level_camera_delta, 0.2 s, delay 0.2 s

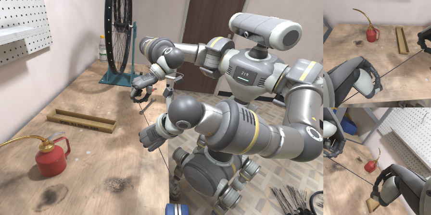R -43 326 521, -17 98 -4, -86 -17 -47, 0, tips 16 31 91, 17 43 91, 6 37 55, -8 35 49, -18 35 44. L 23 367 398, 20 75 64, 86 -44 26, 0, tips 14 -33 90, 16 -43 91, 6 -37 57, -8 -34 51, -18 -34 47. Camera 1413, 7 54 84, 99 -13 0

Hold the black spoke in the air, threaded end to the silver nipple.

R499500501t501504498i500497498m500500500r500500500l500500500 L500500500t500498499i500503498m500500500r500500500l500500500
